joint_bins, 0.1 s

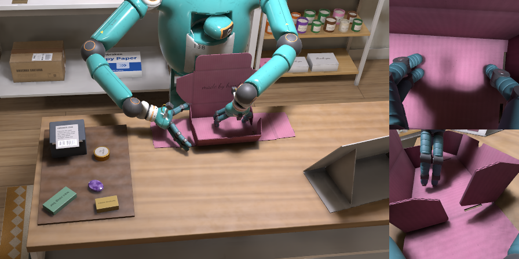R joints 49 57 -51 84 144 -46 10, 509 -111 41, 15 94 -31, 97 -21 -14, 126, tips 0 -101 126, 12 102 129, -12 102 129. L joints 88 25 -73 56 106 -97 -39, 467 37 22, -44 -7 -89, -6 100 -5, 88, tips 0 54 145, 12 -52 146, -12 -52 147. Torso joints 476. Base. Camera 1993 -356 1373, -73 12 -67, 13 99 5

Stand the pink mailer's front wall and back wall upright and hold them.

132 119 131 114 126 111 124 255 128 128 128 128 128 128 128 128 128 128 128 128 128 128 128 128 176 128 128 128 128 128 128 128 128 128 128 128 128 128
